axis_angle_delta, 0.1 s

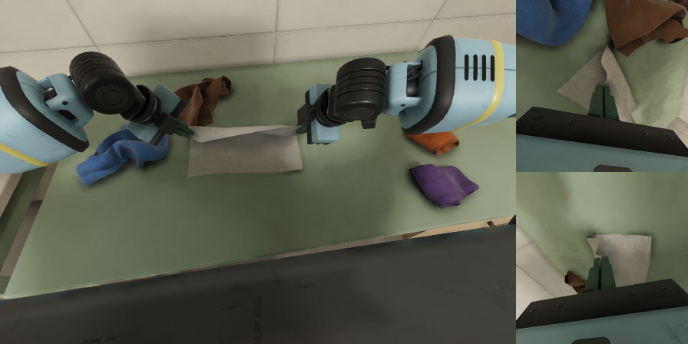R 538 -168 891, 48 16 -86, -88 9 -47, 2. L 569 114 887, 29 -35 -89, 56 -69 46, 2. Base. Head -8 58. Camera 188 -9 1279, 52 -7 -85, -14 -99 0

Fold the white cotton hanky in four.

right position: -1.3 0.1 -1.4; rotation: -0.04 -1.00 0.00 5.0; gripper: 0.0
left position: -1.1 0.2 -1.3; rotation: -0.80 -0.60 0.00 1.4; gripper: 0.0
base: 0.0 0.0 0.0
head: 0.1 -0.1
